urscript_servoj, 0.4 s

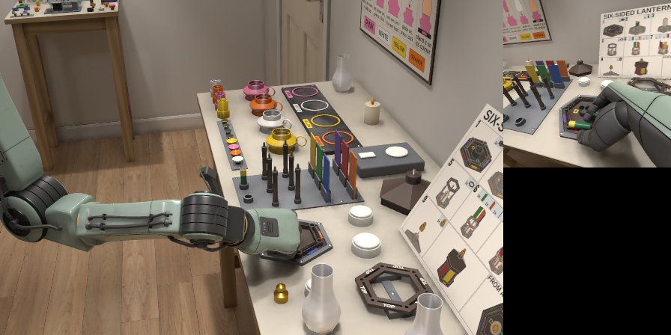R joints 47 11 93 47 -83 -10, 561 -221 876, 21 61 -77, 94 -33 -1, 11, tips 20 35 149, 21 78 151, 8 52 90, -13 48 80. Torso joints 667. Base. Camera 132 -1091 1556, 36 80 -47, 90 -43 -3
servoj([0.8174, 0.1969, 1.6297, 0.8268, -1.4403, -0.1784])
rq_move(230)
set_thumb([0.020, 0.035, 0.149])
set_index([0.021, 0.078, 0.151])
set_middle([0.008, 0.052, 0.090])
set_ring([-0.013, 0.048, 0.080])
set_torso([0.667])
set_base([0.000, 0.000, 0.0000])

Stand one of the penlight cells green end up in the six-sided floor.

servoj([0.8246, 0.2050, 1.6183, 0.8409, -1.4583, -0.1915])
rq_move(248)
set_thumb([0.020, 0.040, 0.149])
set_index([0.021, 0.072, 0.151])
set_middle([0.008, 0.052, 0.089])
set_ring([-0.013, 0.049, 0.079])
